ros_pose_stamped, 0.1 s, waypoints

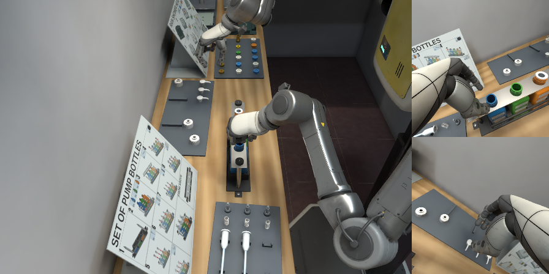R 601 -303 1082, 0 1 -100, 100 0 0, 33, tips 15 26 134, 26 75 135, 7 75 135, -11 44 71. L 501 44 1042, 0 -32 -95, -100 3 -1, 19, tips 14 -26 135, 17 -76 136, 7 -47 80, -11 -44 72. Base. Camera 550 769 1760, 6 -71 -70, -100 -4 -4
right_pose: {position: {x: 0.6007, y: -0.3026, z: 1.0821}, orientation: {x: -0.707, y: -0.707, z: -0.002, w: 0.002}}
right_gripper: {position: 0.0329}
right_thumb: {thumb_x: 0.0145, thumb_y: 0.0260, thumb_z: 0.1338}
right_index: {index_x: 0.0255, index_y: 0.0748, index_z: 0.1350}
right_middle: {middle_x: 0.0073, middle_y: 0.0753, middle_z: 0.1353}
right_ring: {ring_x: -0.0108, ring_y: 0.0438, ring_z: 0.0709}
left_pose: {position: {x: 0.5007, y: 0.0441, z: 1.0419}, orientation: {x: 0.686, y: -0.709, z: 0.115, w: 0.113}}
left_gripper: {position: 0.0193}
left_thumb: {thumb_x: 0.0145, thumb_y: -0.0261, thumb_z: 0.1347}
left_index: {index_x: 0.0165, index_y: -0.0759, index_z: 0.1357}
left_middle: {middle_x: 0.0067, middle_y: -0.0472, middle_z: 0.0801}
left_ring: {ring_x: -0.0109, ring_y: -0.0437, ring_z: 0.0717}
base: {forward: 0.0000, left: 0.0000, turn_left: 0.000}

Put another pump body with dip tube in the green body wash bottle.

right_pose: {position: {x: 0.6008, y: -0.3026, z: 1.0825}, orientation: {x: -0.704, y: -0.710, z: -0.002, w: 0.002}}
right_gripper: {position: 0.0334}
right_thumb: {thumb_x: 0.0146, thumb_y: 0.0254, thumb_z: 0.1338}
right_ring: {ring_x: -0.0108, ring_y: 0.0433, ring_z: 0.0701}
left_pose: {position: {x: 0.4998, y: 0.0837, z: 1.0312}, orientation: {x: 0.690, y: -0.720, z: 0.059, w: 0.056}}
left_gripper: {position: 0.0194}
left_thumb: {thumb_x: 0.0142, thumb_y: -0.0261, thumb_z: 0.1347}
left_index: {index_x: 0.0163, index_y: -0.0758, index_z: 0.1357}
left_middle: {middle_x: 0.0065, middle_y: -0.0475, middle_z: 0.0799}
left_ring: {ring_x: -0.0108, ring_y: -0.0438, ring_z: 0.0710}
base: {forward: -0.0001, left: -0.0001, turn_left: -0.001}
